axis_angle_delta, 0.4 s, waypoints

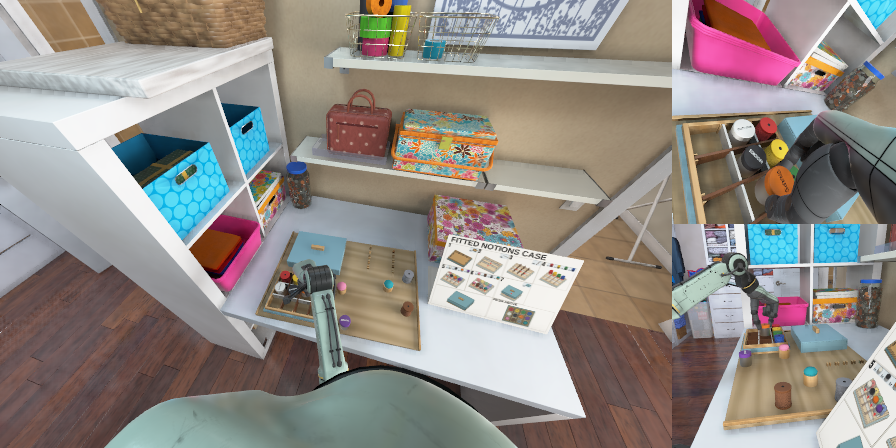R 389 368 103, 0 0 -100, 53 85 0, 21, tips 19 28 148, 20 83 150, 8 54 76, -13 52 68. Base. Head 33 46. Camera 98 44 877, 59 37 -72, 54 -84 0

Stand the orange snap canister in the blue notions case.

position: -0.2 -0.2 -2.7; rotation: 0.84 0.55 0.00 0.5; gripper: 0.6; thumb: 0.1 0.8 -0.1; index: 0.1 -0.8 -0.1; middle: 0.0 -0.1 0.1; ring: 0.0 0.0 0.0
base: 0.0 0.0 0.0
